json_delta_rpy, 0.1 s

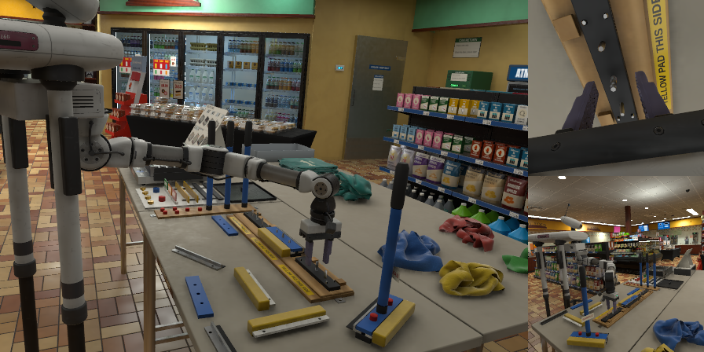R 686 -473 65, 0 1 -100, -90 45 0, 47. Base. Camera -286 -1088 583, 73 64 -24, 66 -74 6

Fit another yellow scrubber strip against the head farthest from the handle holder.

{"arm": {"position": {"x": -18.0, "y": -5.6, "z": 4.9}, "rotation": {"roll": 0.1, "pitch": 0.1, "yaw": -6.0}, "grip": 0.36}}
